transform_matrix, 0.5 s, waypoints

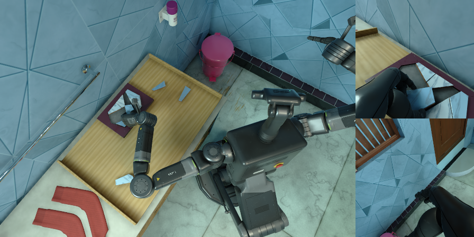R 383 -376 367, 80 -5 -59, -28 -92 -29, 96, tips 15 -12 123, 21 106 124, 4 106 125, -13 107 122, -28 104 102. L 466 552 50, 67 -5 -74, 7 -99 13, 30, tips 15 -14 124, 15 -73 125, 7 -45 63, -10 -43 55, -22 -42 51. Base. Camera -20 391 1103, 33 -8 -94, -30 -95 -3
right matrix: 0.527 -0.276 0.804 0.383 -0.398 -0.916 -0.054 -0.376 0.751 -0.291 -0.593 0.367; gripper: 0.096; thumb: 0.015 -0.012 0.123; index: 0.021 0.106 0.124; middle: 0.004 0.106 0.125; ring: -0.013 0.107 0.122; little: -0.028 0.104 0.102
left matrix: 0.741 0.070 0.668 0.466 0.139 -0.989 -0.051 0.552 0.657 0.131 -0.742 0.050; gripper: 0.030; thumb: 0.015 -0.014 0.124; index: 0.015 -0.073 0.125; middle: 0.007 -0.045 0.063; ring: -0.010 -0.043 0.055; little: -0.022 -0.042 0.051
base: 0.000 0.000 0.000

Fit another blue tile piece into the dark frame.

right matrix: 0.527 -0.276 0.804 0.383 -0.398 -0.916 -0.053 -0.376 0.750 -0.292 -0.593 0.367
left matrix: 0.741 0.069 0.668 0.466 0.139 -0.989 -0.051 0.553 0.657 0.131 -0.742 0.047; gripper: 0.014; thumb: 0.016 -0.026 0.123; index: 0.016 -0.062 0.123; ring: -0.010 -0.044 0.055
